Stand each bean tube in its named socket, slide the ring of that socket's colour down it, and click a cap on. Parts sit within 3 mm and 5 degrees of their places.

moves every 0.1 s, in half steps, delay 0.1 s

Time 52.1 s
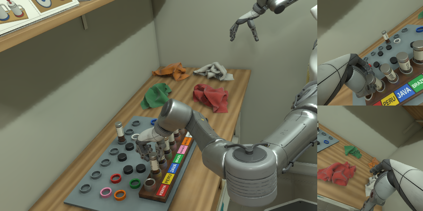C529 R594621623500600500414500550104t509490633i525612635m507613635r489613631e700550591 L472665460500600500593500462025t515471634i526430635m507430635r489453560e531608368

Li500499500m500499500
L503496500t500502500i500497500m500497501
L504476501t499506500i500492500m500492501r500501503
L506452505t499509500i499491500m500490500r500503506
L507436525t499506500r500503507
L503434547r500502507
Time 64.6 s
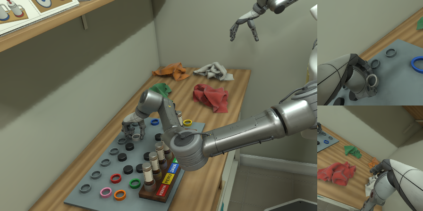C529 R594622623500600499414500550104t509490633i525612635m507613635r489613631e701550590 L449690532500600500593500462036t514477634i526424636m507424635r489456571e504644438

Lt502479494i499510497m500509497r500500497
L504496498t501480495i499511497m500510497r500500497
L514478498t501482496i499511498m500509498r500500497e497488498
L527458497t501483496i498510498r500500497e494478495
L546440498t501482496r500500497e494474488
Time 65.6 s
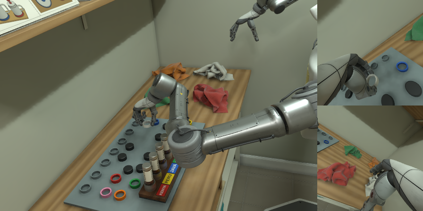C529 R594622623500600499414500550104t509490633i525612635m507613635r489613631e701550590 L468669532499600501593501462033t514474634i525425635m506425635r489455562e502635433

L591432490t501482496e494466505
L593440488t501484496i499509498r499499499
L588456487t500485496m501507498
L581474487t500485496i499508498e496478505
L564498490t500485497m500506498e496468499
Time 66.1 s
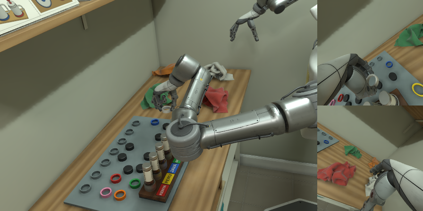C529 R594622623500600499414500550104t509490633i525612635m507613635r489613631e701550591 L489655529499600501593501462033t514475634i526425635m506425635r489454560e501630434

L546514491t500484496m500507498
L525512493t500483496
Lt500486497i499507498m500506498
L502500497t500489498i499506499m500505499
Lt500489498
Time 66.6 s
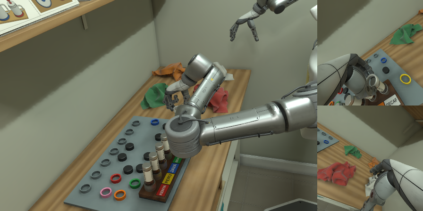C529 R594622623500600499414500550104t509490633i525612635m507613635r489613631e701551590 L499656528500600500593500462033t514475634i526425635m507425635r488454560e500627433

Lt500488498
Lt500488497m500505498
L500500497t500489497
L497504498t500489498
L497510498t500489498
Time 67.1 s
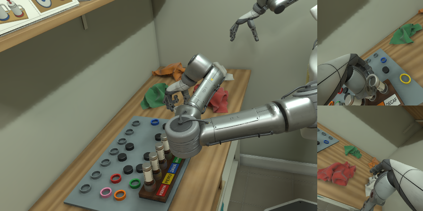C529 R594622623500600499414500550104t509490633i525612635m507613635r489613631e701551590 L499657528500600500593500462034t514475634i526425636m507425635r488454560e501627433

L500516497t500487497
L501528498t500487497
L501544498t500487497
L501558498t500488497
L502566497t499488498
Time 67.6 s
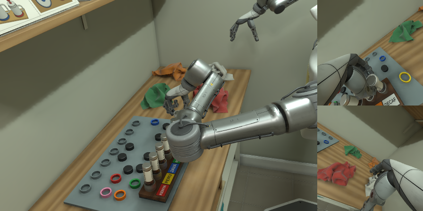C529 R594622623500600499414500550104t509490633i525612635m507613635r489613631e701551590 L499665528500600500592500462033t514475634i526425636m507425635r488454560e501633432

L502560497t499488498
L501546498t499488497i499507498e506524495
L501528498t500488497
L501510498t499488498
Lt499487498
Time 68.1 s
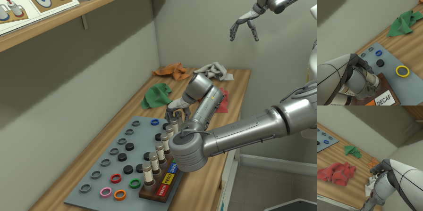C529 R594622623500600500414500550104t509490633i525612635m507613635r489613631e701550591 L499677528500600500593500462034t514475634i526425635m507425635r488454560e503639431

Lt500486497m500506498
Lt500486497
L501500498t500493498i500503499m500503499
L501502498t500501500i500501500m500501500
Li500499500m500499500
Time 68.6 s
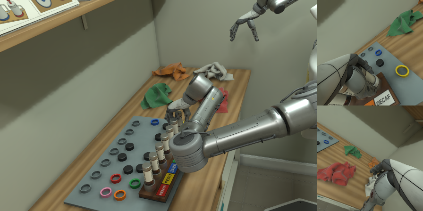C529 R594622623500600499414500550104t509490633i525612635m507613635r489613631e701550591 L499678528500600500593500462035t514476634i526425635m507425635r488454560e503639431

L500500497t500501500
Li500499500m500498500
L502500497t500501500i500499500
L501486498t499505500i500495500m500495500r500500501
L502464501t499507500i500491500m500492500r500502505
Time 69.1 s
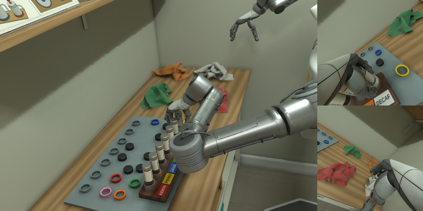C529 R594622623500600499414500550104t509490633i525612635m507613635r489613631e701550591 L499678528500600500593500462038t514478634i526423635m507423635r488454560e503640431

L497442493t499507500i500491500m500492500r501503507
L494428478500502500500r501503507
L487428456500508500500r500501506
L479434433500512500500r500500504e502446425
L464446417500516500500
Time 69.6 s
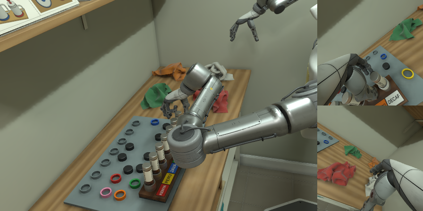C529 R594622623500600499414500550104t509490633i525612635m507613635r489613631e701550591 L497662522500600500591500459055t513485634i526414635m507414635r489457569e502632427

L449458411500520500500
L436472411500522500500t500499500r500500501
L426484414500524500500
L422494416500528500500
L421504418500530500500
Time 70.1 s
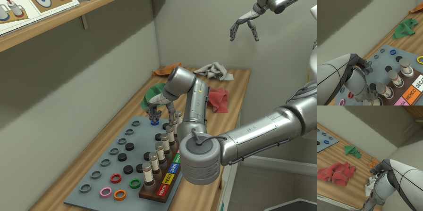C529 R594622623500600499414500550104t509490633i525612635m507613635r489613631e701550591 L479654497500600500579500439055t513485634i526414635m507414635r489457571e510619394

L421512418500530500500
L424520418502530501500
L429530417502532501500
L435540416500532500500e526490464
L441546418499530502500e518496476
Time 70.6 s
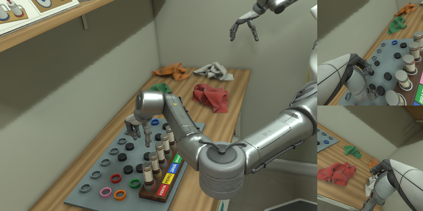C529 R594621623500600499414500550104t509490633i525612635m507613635r489613631e701550591 L461660478501600501561500420055t513485634i526414635m507414635r489457571e518616381

Re498502503 L444552417499528502500e511504485
L448556418499526502500
L452558420499524502500
L457556427499522502500
L461554432500518500500
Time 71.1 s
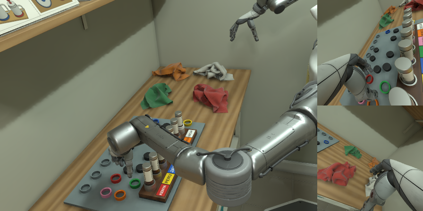C529 R594621623500600500414500550104t509490633i525612635m507613635r489613631e701550591 L446675457500600500540500408055t513485634i526414635m507414635r489457571e521617377

L468546442500514500500
L477534456499510502500
L487522473
L495506489499502502500
hold
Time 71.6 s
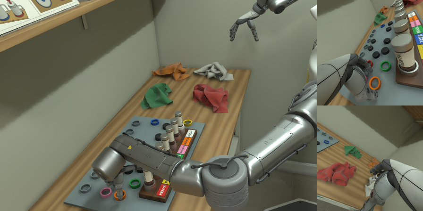C529 R594621623500600500414500550104t509490633i525612635m507613635r489613631e701550591 L439685445500600501531501405055t513485634i526414635m507414635r489457571e520624379

L503498500
hold
L503506500t501497500i499504500m500503500
L502518501t501493500i499507500m500507500
L502526501t502490500i500510500m500510500
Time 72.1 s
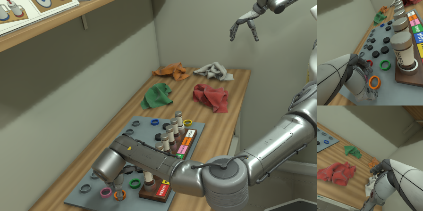C529 R594621623500600500414500550104t509490633i525612635m507613635r489613631e701550591 L439687445500600500531500405049t513482634i525417635m507417635r489457571e520625379

L502522501t500497500i500501500m500503500
L504512501t500491498i500504499m500504499r500500499
Lt502479495i499511498m500509497r500500497
L503500500t503466489i498518496m499516495
Lt503467489i498518496m499516495r500500497
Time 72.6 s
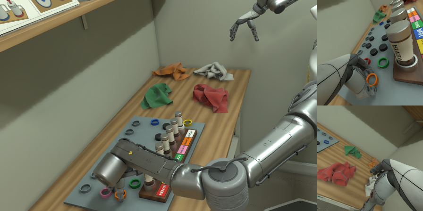C529 R594621623500600500414500550104t509490633i525612635m507613635r489613631e701550591 L439690445500600500531500405033t515473633i526423635m507424634r489457569e520627379

Lt503468488i498519495m499517494r500500497
Lt503469489i498518495m500516494r500500497
L506488505t502472491i498516496m500514496r500500497
L514470515t502475492i498515496m500512496r500499497
L522450531500498500500t501480494i499512497m500510497r500499497
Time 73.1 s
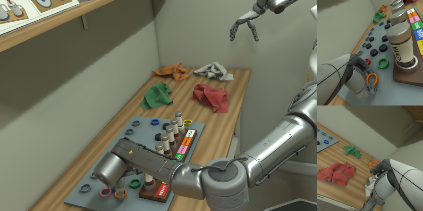C529 R593622623500600500414500550104t509490633i525612635m507613635r489613631e701550591 L439689446500600500531500405032t515473634i526424635m507425635r489457565e520626379

L533442543500496500500t500488497i499507498m500506498r500499497
L542438555500490500500t500492498i499506499m500504499r500499497e503460492
L547436564500484500500t500489498i499507499m500505499e506460492
L553436570500478500500t501483496i499509498m500507498r500499499
L558440577500472500500t501478495i499511498m499509497r500498499
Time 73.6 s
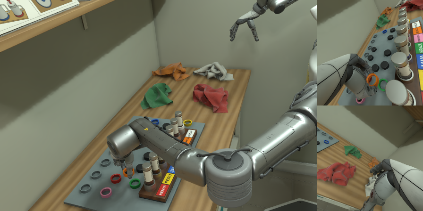C529 R594621623500600500414500550104t509490633i525612635m507613635r489613631e701550591 L450672461500600500541500409033t515474634i526424635m507424635r489455560e522616377

L560442581501468498500t501478494
L562444582503464500500t501478494i498512497m500511496
L563450583503462500500t501480495m500510497
L565456584501462498500t501481495i499512497
L568460584500462500500t501482495i499511497m500509497
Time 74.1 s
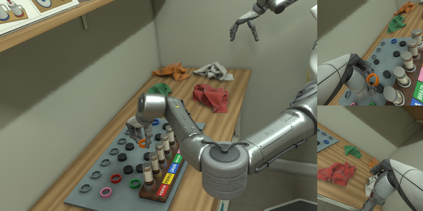C529 R594621623500600500414500550104t509490633i525612635m507613635r489613631e701550591 L465659481500600500566500425033t515473634i525424635m507425635r489453560e520614379

L572466584500462500500t501482496i499510498
L575474584501464498500t501482496m500508498
L573482580501466498500t501482496
L569490575500470500500t501483496
L564500569500474500500t501484496i499509498m499507498e464516597
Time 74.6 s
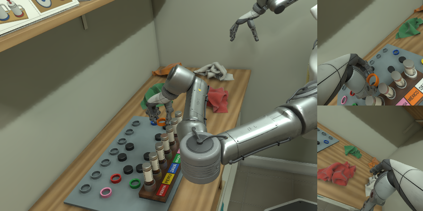C529 R594622623500600500414500550104t509490633i525612635m507613635r489613631e701550591 L485653504500600500588500452033t515474634i526424635m507425635r489453560e506621404

L552512558500480500500t500485496e473514584
L539522541498488499500t500485497i499508499
L524520522498494499500t500486497m500506498
L510508507t500486497
Lt500491498i499506499m500504499
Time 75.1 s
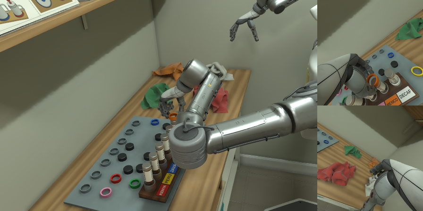C529 R594622623500600499414500550104t509490633i525612635m507613635r489613631e701551591 L494656514500600500593500462033t515474634i526424636m507425635r489453560e502624417

Lt500491498i499505498
Lt500492498m500503499
L501502498t500491498i499505499r500500501
L500506497t500489498i499506499m500504499
L498512496t500486497i499507499m500506498
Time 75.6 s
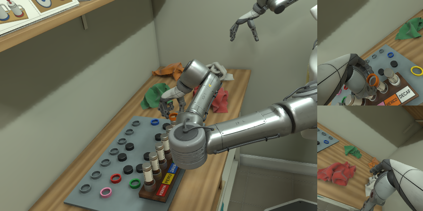C529 R594622623500600499414500550104t509490633i525612635m507613635r489613631e701551591 L494657514500600500592500462034t514474634i526424635m507425635r489453560e502624417

L498518496t500485497i499508498
L501530498t500486497
L501544498t500486497
L501556498t500487497
L501564498t500487497i499507499
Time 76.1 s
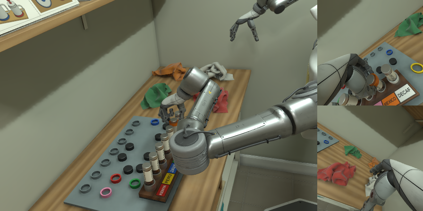C529 R594622623500600499414500550104t509490633i525612635m507613635r489613631e701551591 L493665514500600500592500462033t515474634i526424635m507425635r489453561e503628417

L502560497t500487497
L502548497t500487497
L501530498t500487497
Lt500487497
Lt500488497m500505498
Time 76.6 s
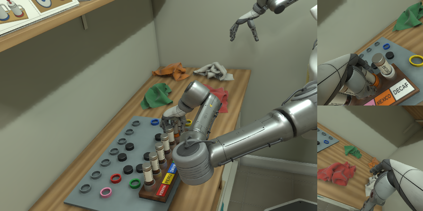C529 R594622623500600499414500550104t509490633i525612635m507613635r489613631e701551591 L494678514500600500592500462033t515474634i526424636m507425635r489453561e505637416

Lt500488498m500505499
Lt500488498
L501500498t500494499i499503499m500502499
L501502498t500500499i500499500m500500499
L501502498
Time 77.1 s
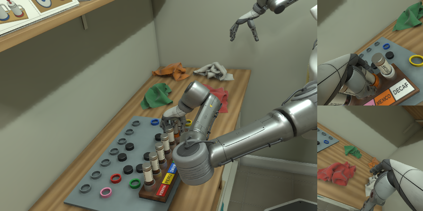C529 R594622623500600500414500550104t509490633i525612635m507613635r489613631e701551591 L494678514500600500592500462035t514475634i526424636m507424635r489453561e505637416

Lt500501500i500499500m500499500
L501500498i500499500
Lt500501500i500499500m500498500
L501486498t499504500i500495500m500495500e497488500
L502464501t499507500i500492500m500492500r500502505e494474505
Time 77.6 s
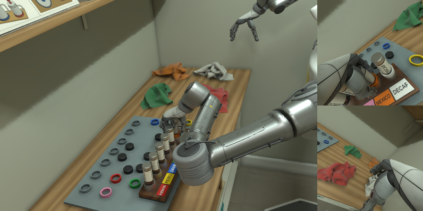C529 R594622623500600500414500550104t509490633i525612635m507613635r489613631e701550591 L493677514500600500592500462040t514477634i526421636m507421635r489453561e505637416

L497438493t499507500i500492500m500492501r500503507e493460500
L490416480t499505500i500496500r500503507e495448486
L479410460r500501505e501442464
L465418443r500500504e511444444
L447438430e520448428
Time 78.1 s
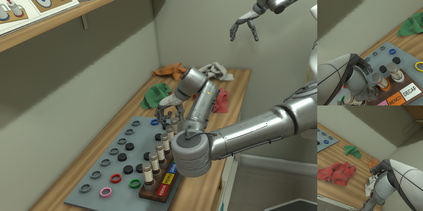C529 R594622623500600499414500550104t509490633i525612635m507613635r489613631e701550591 L489658507500600500592500462055t513485634i526414636m507414636r489456570e505624409

L433464422
L424488420
L419504424
L417522427
L418532428
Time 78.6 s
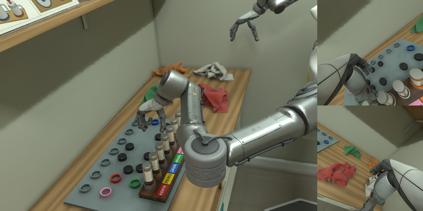C529 R594621623500600499414500550104t509490633i525612635m507613635r489613631e701551591 L471655489500600500592499462055t513485634i526414636m507414636r489456571e511617393

L420538430502498501500
L422544431
L424548430e514506478
L428552433
L428554433
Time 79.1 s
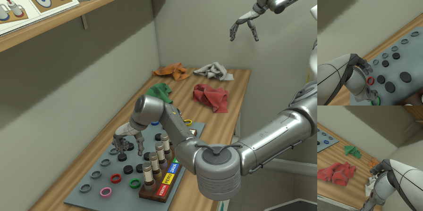C529 R594621623500600500414500550104t509490633i525612635m507613635r489613631e701550591 L449666471501600500593499462055t513485634i526414636m507414636r489456571e517619383

L428556433
L428554436
L433552439
L446546448
L459536461
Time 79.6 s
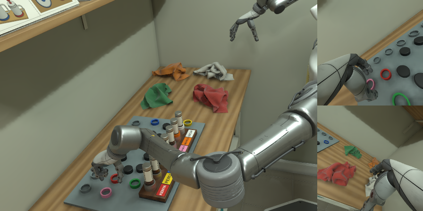C529 R594621623500600500414500550104t509490633i525612635m507613635r489613631e701550591 L430681454501600500593499462055t513485634i526414636m507414636r489456571e518623382

L476520478
L491508491
hold
hold
hold
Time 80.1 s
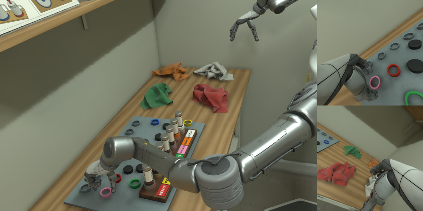C529 R594621623500600500414500550104t509490633i525612635m507613635r489613631e701550591 L425685450500600500593500462055t513485634i526414636m507414636r489456571e517626383

hold
hold
L503498502
hold
L503498502
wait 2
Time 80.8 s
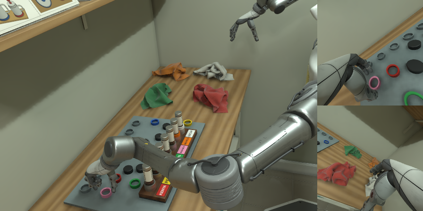C529 R594621623500600500414500550104t509490633i525612635m507613635r489613631e701550591 L426685450500600500593500463055t513485634i526414636m507414636r489456571e517626383

L501512498t500498500i500502500m500502500
L500524500t501495500i500506500m500506500
L500526500t501491500i500509500m500509500
L501518498t502490500
Lt501496500i500506500m500506500
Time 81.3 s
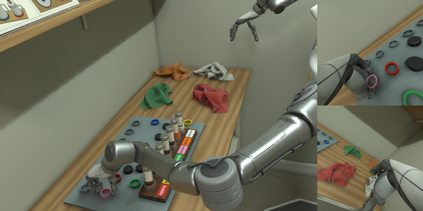C529 R593622623500600500414500550104t509490633i525612635m507613635r489613631e701550591 L425690450500600500593500463039t514477634i526422636m507422636r489456571e517629384

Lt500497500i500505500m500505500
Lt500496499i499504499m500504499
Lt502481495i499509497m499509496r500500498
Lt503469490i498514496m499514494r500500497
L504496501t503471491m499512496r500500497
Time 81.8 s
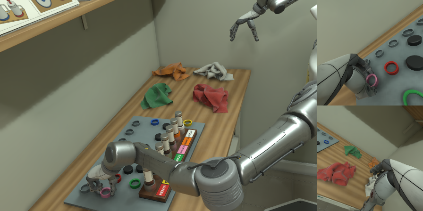C529 R594622623500600500414500550104t509490633i525612635m507613635r489613631e701550591 L425690450500600500593500463034t514475634i526425635m506425635r489456570e517629384

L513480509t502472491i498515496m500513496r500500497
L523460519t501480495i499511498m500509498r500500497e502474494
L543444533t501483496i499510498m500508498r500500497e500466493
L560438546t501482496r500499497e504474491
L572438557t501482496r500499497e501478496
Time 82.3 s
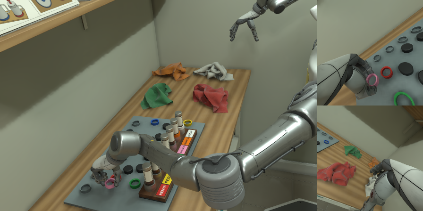C529 R594622623500600500414500550104t509490633i525612635m507613635r489613631e701551591 L434680457500600500593500463033t515474634i526424635m506425635r489456565e518623381

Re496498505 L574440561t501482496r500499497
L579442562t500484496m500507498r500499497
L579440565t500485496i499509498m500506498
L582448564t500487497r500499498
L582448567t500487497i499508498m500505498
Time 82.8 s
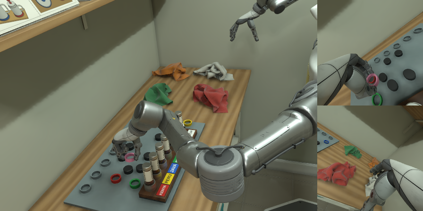C529 R594622623500600500414500550104t509490633i525612635m507613635r489613631e701550591 L452667471499600500593501463033t515474634i526424635m506425635r489454561e518618382

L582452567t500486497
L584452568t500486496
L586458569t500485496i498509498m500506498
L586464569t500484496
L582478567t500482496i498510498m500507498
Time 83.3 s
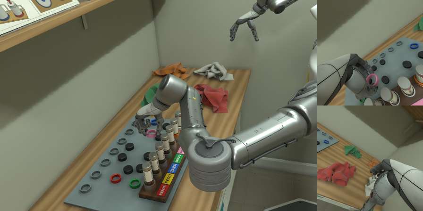C529 R594622623500600500414500550104t509490633i525612635m507613635r489613631e701550591 L474655489499600500593501463033t515474634i526424635m506425635r489454560e513617389

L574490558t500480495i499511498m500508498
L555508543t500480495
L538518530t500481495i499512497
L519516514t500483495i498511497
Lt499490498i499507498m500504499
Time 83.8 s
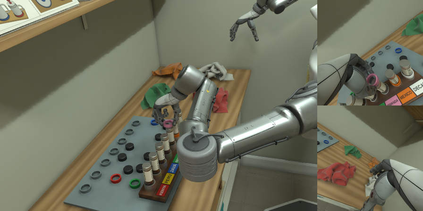C529 R594622623500600500414500550104t509490633i525612635m507613635r489613631e701550591 L489656501500600500593500463033t515474634i526425636m506425635r489454560e507622403

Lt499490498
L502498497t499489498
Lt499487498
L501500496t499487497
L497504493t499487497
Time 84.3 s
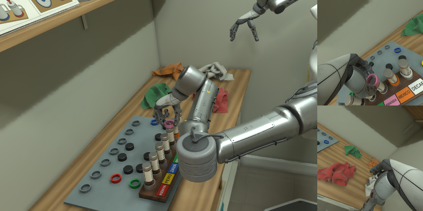C529 R594622623500600500414500550104t509490633i525612635m507613635r489613631e701550591 L489656501500600500593500463033t514474634i526425635m506425635r489454560e507622403

L497504493t499488497
L501506496t499489498
L501512498t499489498
L503522500t499489498
L501536498t499488497
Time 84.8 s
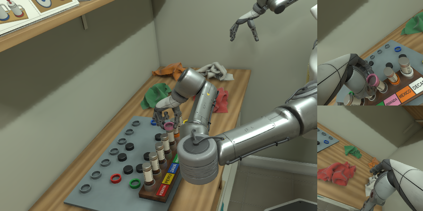C529 R594622623500600500414500550104t509490633i525612635m507613635r489613631e701550591 L488660500500600500593500463033t514475634i526425635m506425635r489454560e507624402

L501550498t499488497e504528498
L501562498t499489497e505532496
L501564498t499489498m501504499
L501554498t499488498
L503538500t499487497
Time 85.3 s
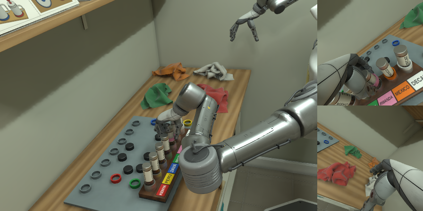C529 R594622623500600499414500550104t509490633i525612635m507613635r489613631e701550591 L488675500500600500593500463033t514475634i526425635m507425635r489454560e509632401

L503520500t499487497
Lt499487497
Lt498488497
Lt498488498
Lt498489498
Lt499489498
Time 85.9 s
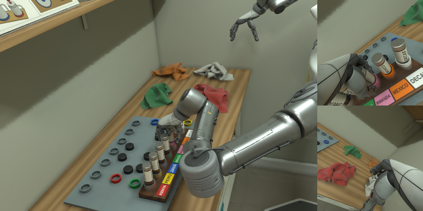C529 R594622623500600500414500550104t509490633i525612635m507613635r489613631e701550591 L488678500500600500593500462033t514474634i526425635m507425635r489454560e509634401

L501498496t499489497
Lt499489497i499506499m500503499
Lt499490498
Lt499489498m500504499
Lt499488497i498507498
